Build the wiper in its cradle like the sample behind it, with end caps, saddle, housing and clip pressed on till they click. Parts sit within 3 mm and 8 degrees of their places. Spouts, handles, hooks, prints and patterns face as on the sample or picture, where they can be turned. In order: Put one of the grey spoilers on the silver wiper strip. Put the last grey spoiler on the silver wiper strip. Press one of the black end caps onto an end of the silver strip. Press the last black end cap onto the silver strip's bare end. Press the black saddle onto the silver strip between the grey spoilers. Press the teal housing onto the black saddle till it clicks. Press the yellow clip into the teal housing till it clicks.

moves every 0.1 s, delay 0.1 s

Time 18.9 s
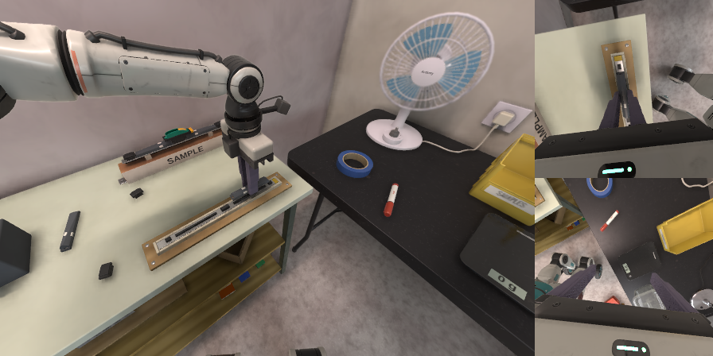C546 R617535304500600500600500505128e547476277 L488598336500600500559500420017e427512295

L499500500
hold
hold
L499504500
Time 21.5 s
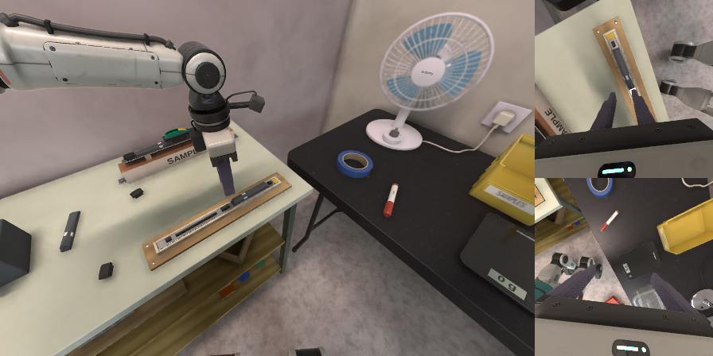C546 R617536304500600500600500505128e547476278 L471591332501600501533500406036e413509291

L439500486500528501500e451506472
L440500486500528500500e454507469
L440500486499528501500e458509467
L439500486499528501500e462511465
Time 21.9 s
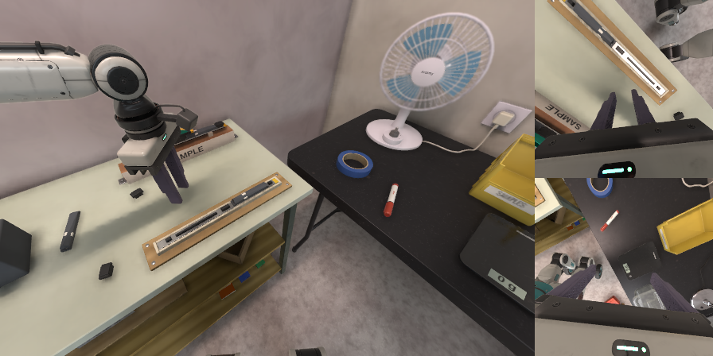C546 R617536304500600500600500505128e547476278 L444591326501600501491501400036e390511278

L439500487500528501500e465512462
L440500487500528501500e469512461
L440500486500528501500e474513462
L440500486499528501500e478514463
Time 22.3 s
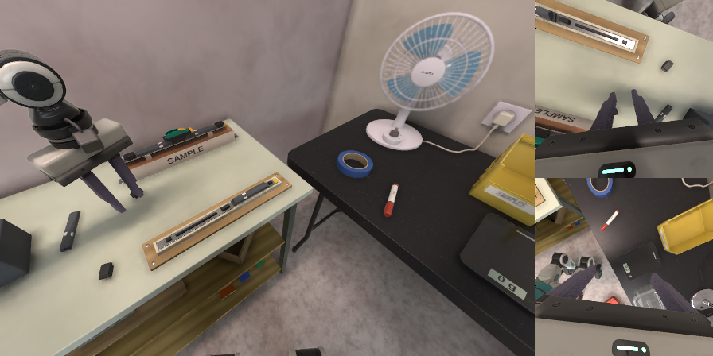C546 R617536304500600500600500505128e547476278 L417591320500600501450501413036e374517261

L439501487500528501500e482514464
L440501487500528500500
L447506488500526501500
L460514491500521501500
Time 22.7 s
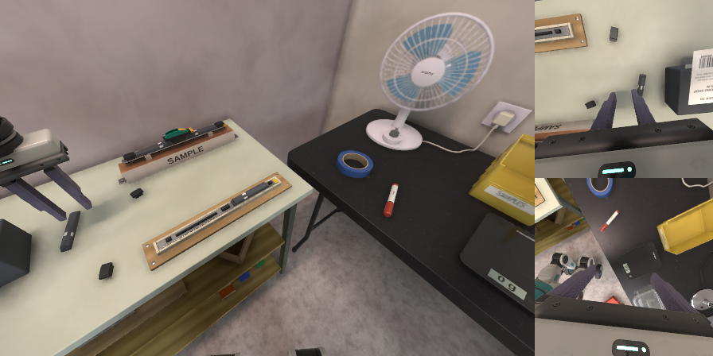C546 R617536304500600500600500505128e547476278 L390592314501600501419501441036e365523244

L476518494499515501500
L490516498500510501500
L498511500500505501500
L500505501
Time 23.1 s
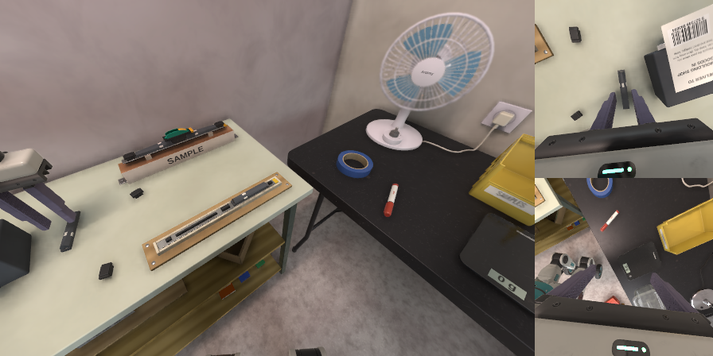C546 R617536304500600500600500505128e547476278 L381599311500600500409500460036e363528238

L500502501
L500501500500500500500
hold
hold
L500506500
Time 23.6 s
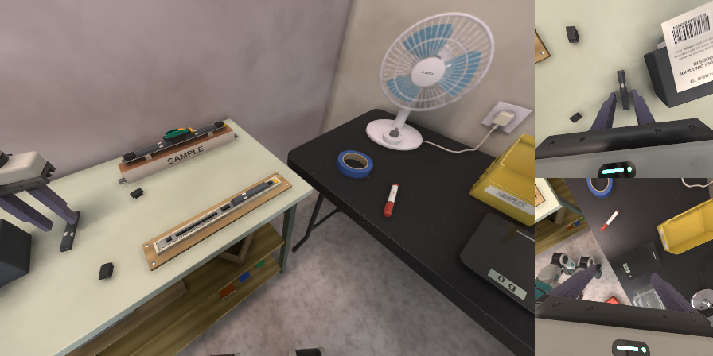C546 R617536304500600500600500505128e547476278 L381600312500600500408500460036e363528239

L500512500
L500515500
L500514501
L500510500
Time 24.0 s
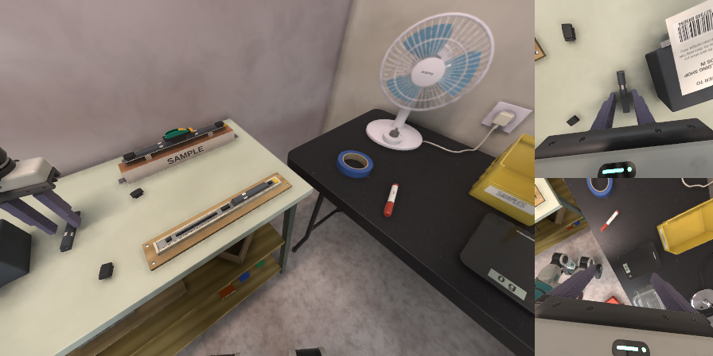C546 R617536304500600500600500505128e547476278 L381604312500600500408500460036e363529239

L500506500
hold
hold
L500500500500500500475
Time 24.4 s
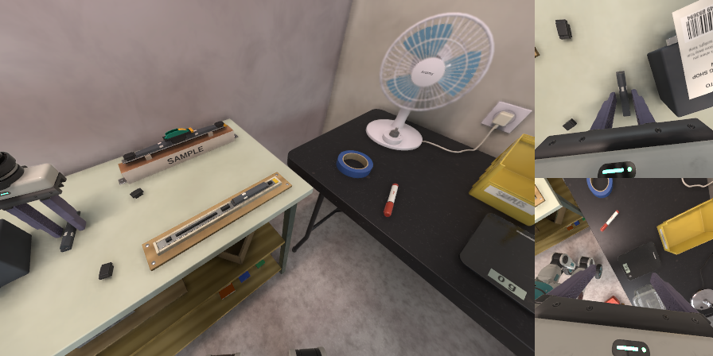C546 R617536304500600500600500505128e547476278 L381607312500600500408500460036e363529240

hold
hold
hold
hold
hold
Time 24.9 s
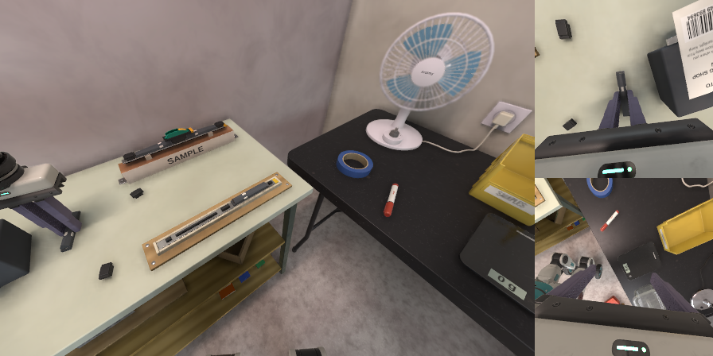C546 R617536304500600500600500505128e547476278 L381607312500600500408500460017e363529240

hold
L500500500500500500492
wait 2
L500492500
L501483500500499500500
L505473500500493500500
L512467500500486500500e501490500
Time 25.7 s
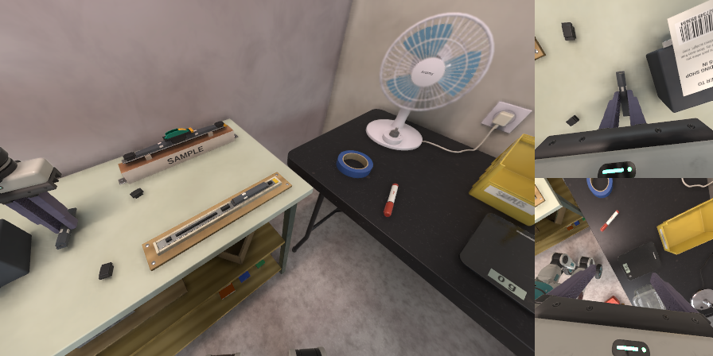C546 R617536304500600500600500505128e547476278 L381602312500600500409500458017e363529239

L531473500500476500500e503488508
L550484501500467500500e506487517
L558494501499463500500
L559498501499462499500
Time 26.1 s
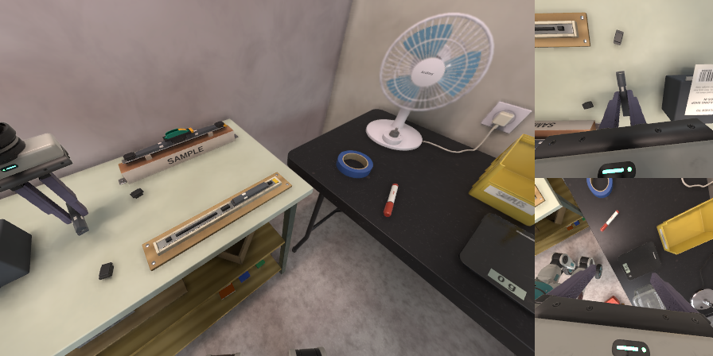C546 R617536304500600500600500505128e547476278 L398592312499600500433500425017e365524243

L560500502500462499500
L560501501500462499500e518484533
L560500501501462499500e522482534
L560500501501462499500e527484536
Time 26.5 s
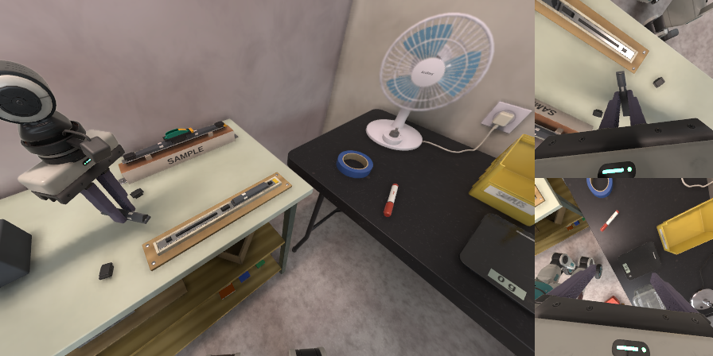C546 R617536304500600500600500505128e547476278 L424592312499600500485500401017e371518257

L560500501500462499500e531486537
L558501502500463499500e534486535
L548506502500468499500e532490529
L536512500500474499500
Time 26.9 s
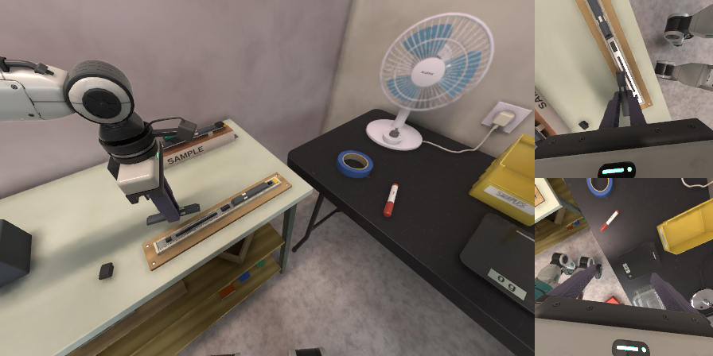C546 R617536304500600500600500505128e547476278 L450593313499600500540500408017e386511273

L520513500500483499500
L507512501500491499500
L501507501500496499500
L499503500
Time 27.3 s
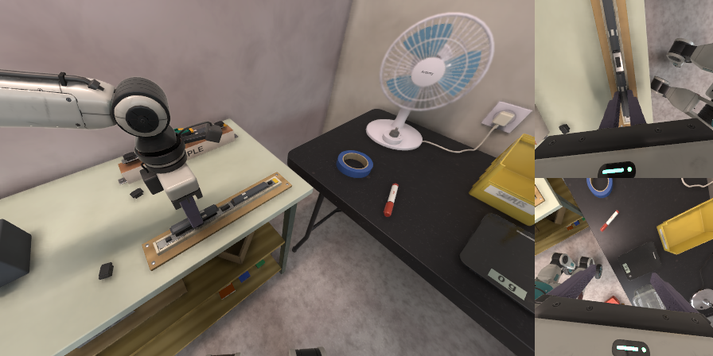C546 R617535304500600500600500505128e547476278 L458598313500600499559500420017e393510280

hold
hold
hold
L500504501
L500507500
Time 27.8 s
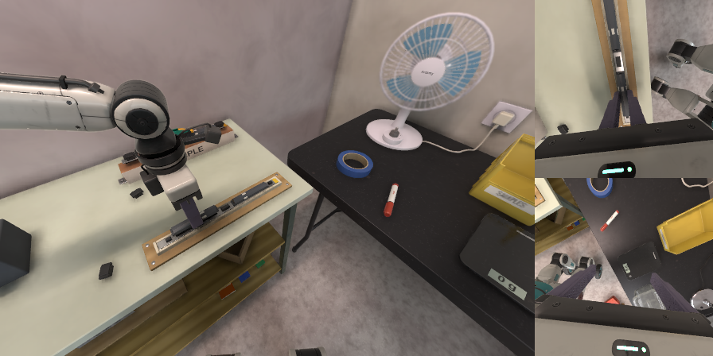C546 R617536304500600500600500505128e547476278 L458598313500600500560500420017e393511280

L500508500
L500507500
L500506500500499500500
L500504500
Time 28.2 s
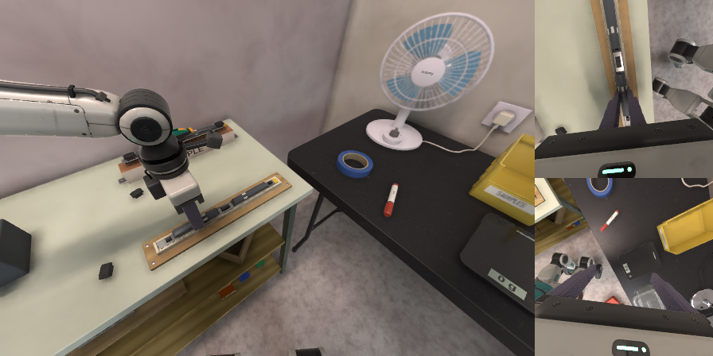C546 R617536304500600500600500505128e547476278 L458601313500600500559500420017e393512281

L500502500
hold
hold
L500501500500500500519
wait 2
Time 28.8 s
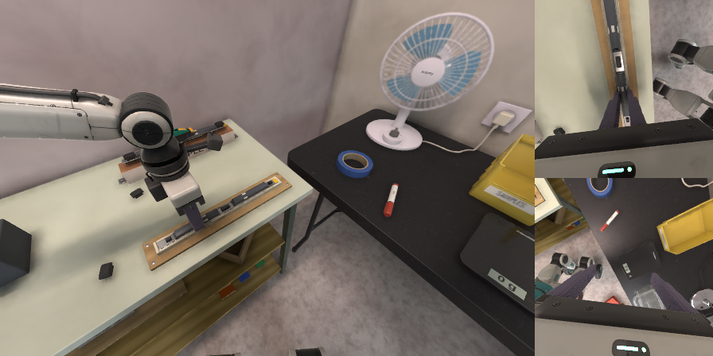C546 R617536304500600500600500505128e547476278 L458602313500600500560500420017e393513281

hold
L500500500
hold
L500496500
L500489500
L495481497500496500500
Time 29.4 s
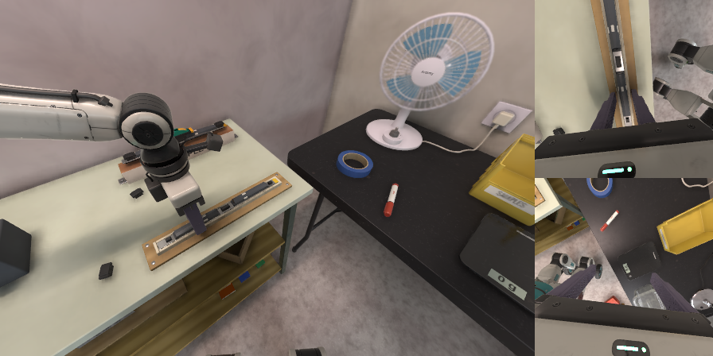C546 R617536304500600500600500505128e547476278 L458602313500600500560500420036e393513281

L488475493500487500500e489486485
L477477486500477500500e480487476
L462487477500468500500e469496465
L453496472500464500500e462505456
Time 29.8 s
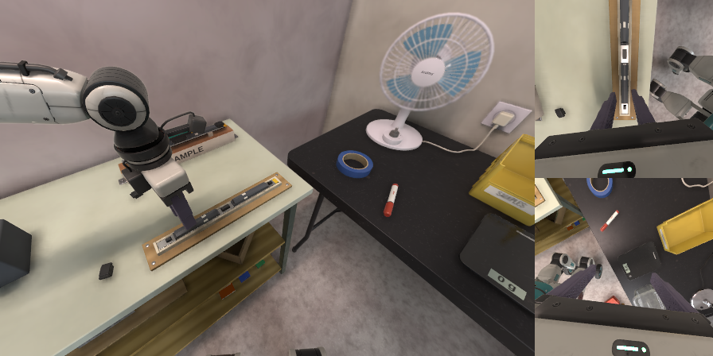C546 R617536304500600500600500505128e547476278 L452593309500600500575500433036e387508274

L451499471499463500500e463512452
L451500471499463500500e466519449
L451502470499463501500
L457507474499466501500
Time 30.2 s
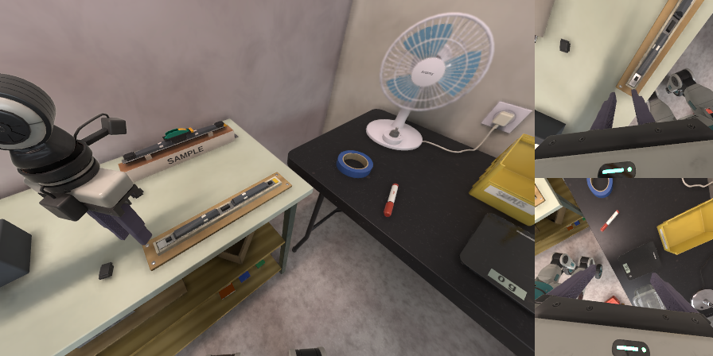C546 R617536304500600500600500505128e547476278 L431591297501600501599499484036e370513252

L468515481499472501500
L481518489499479501500
L491516495499487501500
L497511499500494501500
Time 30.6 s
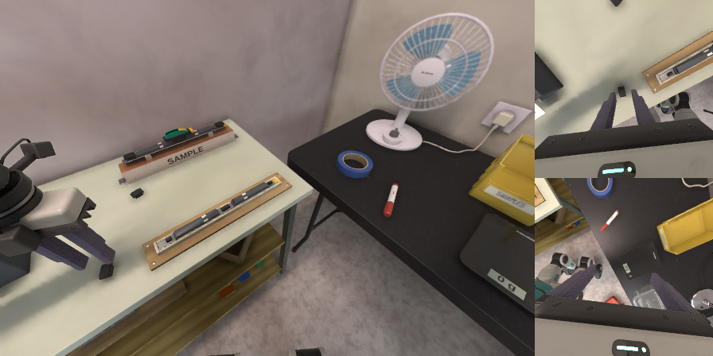C546 R617536304500600500600500505128e547476278 L417597288501600500596499527036e363525235

hold
L500501500
hold
hold
L500506500
